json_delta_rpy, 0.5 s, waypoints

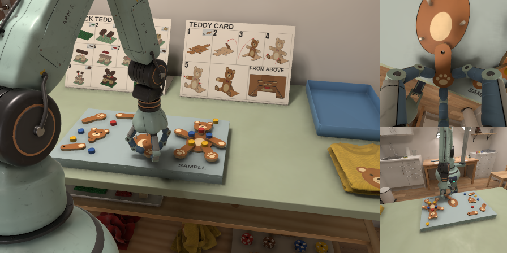R 352 -142 50, 0 1 -100, -10 -100 -1, 36, tips 0 -27 132, 22 13 132, -23 13 132. Base. Camera -500 -330 657, 86 8 -51, 10 -99 1

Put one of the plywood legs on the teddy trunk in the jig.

{"arm": {"position": {"x": 0.5, "y": -0.4, "z": -14.1}, "rotation": {"roll": 0.0, "pitch": -0.2, "yaw": 0.0}, "grip": 0.15, "thumb": {"thumb_x": 0.0, "thumb_y": 1.2, "thumb_z": -0.2}, "index": {"index_x": -2.6, "index_y": -1.5, "index_z": -1.1}, "middle": {"middle_x": 2.6, "middle_y": -1.4, "middle_z": -1.1}}, "base": {"forward": -0.2, "left": 0.1, "turn_left": 0.0}}
